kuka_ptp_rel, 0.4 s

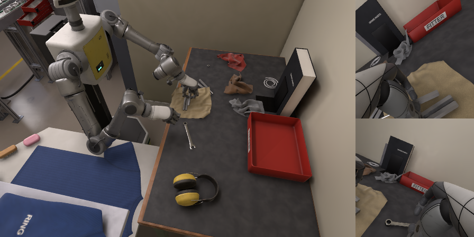R joints 21 29 -1 133 29 -88 32, 608 -275 1022, 31 26 -91, 94 2 33, 8, tips 17 34 123, 18 69 124, 7 47 80, -11 44 71. L joints 59 14 -53 100 23 -104 75, 656 -51 964, -1 -1 -100, -100 -8 1, 0, tips 18 -39 122, 19 -61 123, 7 -49 68, -11 -47 61. Torso joints 717. Base. Camera 775 -879 1820, -14 61 -78, 98 22 -1

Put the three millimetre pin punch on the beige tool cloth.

R: PTP_REL {A1 0.07, A2 0.01, A3 -0.01, A4 0.01, A5 0.00, A6 -0.07, A7 0.04}
R: GRIP(8.0)
L: PTP_REL {A1 2.33, A2 -1.38, A3 -2.32, A4 -2.69, A5 0.86, A6 0.46, A7 3.83}
L: GRIP(0.5)
L: SET_thumb({thumb_x 0.0, thumb_y -1.0, thumb_z 0.0})
